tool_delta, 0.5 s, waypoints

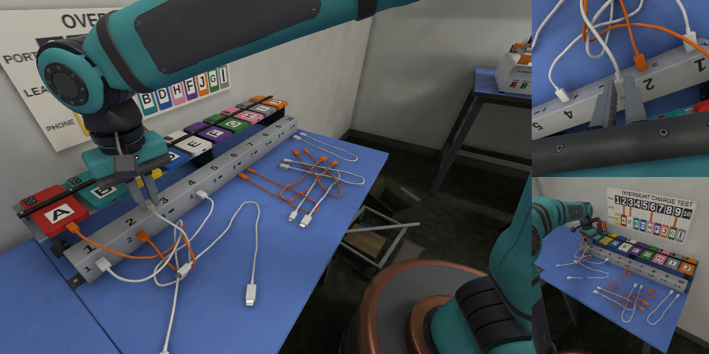R -223 293 326, -2 100 3, -73 1 -68, 11. Camera 403, -1 59 80, 100 2 0

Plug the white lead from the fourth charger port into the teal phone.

R465537502498500477489
